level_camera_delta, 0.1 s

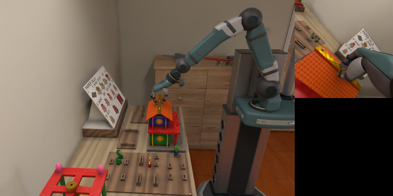R 62 511 1063, -1 100 9, -100 -1 6, 13, tips 16 32 124, 22 59 125, 5 60 125. Base. Camera 745, 0 42 91, 100 1 0

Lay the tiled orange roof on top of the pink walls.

R500502500500500501487t502518494i498489495m499494497
